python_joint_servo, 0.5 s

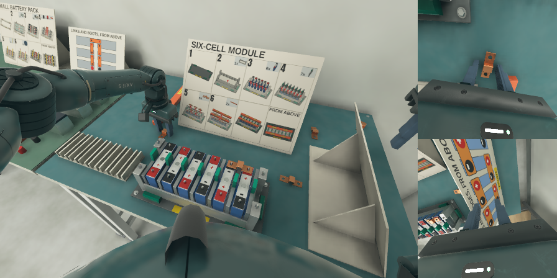R joints 97 93 -75 124 -78 108 -117, 302 -401 232, 0 0 -100, -49 -87 0, 33. L joints 89 9 -118 47 -70 69 0, 603 113 15, 0 0 -100, 57 82 0, 38. Torso joints 404. Base. Head -5 47. Camera 109 -7 491, 68 -6 -73, -8 -100 0
right.servo_j([1.690, 1.621, -1.317, 2.167, -1.359, 1.882, -2.046])
right.gripper.move(0.033)
left.servo_j([1.552, 0.153, -2.061, 0.815, -1.230, 1.199, -0.008])
left.gripper.move(0.038)
torso.move(0.404)
base.move(0.000, 0.000, 0.000)
head.move(-0.082, 0.824)

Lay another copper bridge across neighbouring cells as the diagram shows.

left.servo_j([1.552, 0.154, -2.061, 0.815, -1.230, 1.200, -0.009])
left.gripper.move(0.000)
